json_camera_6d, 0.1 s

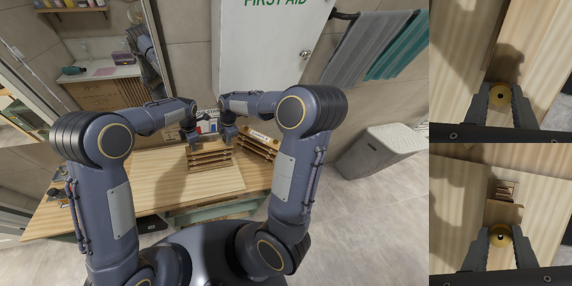R 58 -11 714, 0 65 76, 45 68 -58, 27. L -107 16 692, 0 65 76, 45 68 -58, 25. Base. Camera 743, 0 -65 -76
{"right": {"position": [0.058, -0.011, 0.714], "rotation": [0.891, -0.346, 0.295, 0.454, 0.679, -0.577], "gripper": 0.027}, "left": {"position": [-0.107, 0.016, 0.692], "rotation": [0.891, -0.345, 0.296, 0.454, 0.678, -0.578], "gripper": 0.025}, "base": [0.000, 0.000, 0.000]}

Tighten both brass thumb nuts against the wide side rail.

{"right": {"position": [0.058, -0.010, 0.715], "rotation": [0.906, -0.322, 0.275, 0.423, 0.690, -0.587], "gripper": 0.018}, "left": {"position": [-0.107, 0.016, 0.692], "rotation": [0.906, -0.321, 0.276, 0.423, 0.689, -0.589], "gripper": 0.000}, "base": [0.000, 0.000, 0.000]}
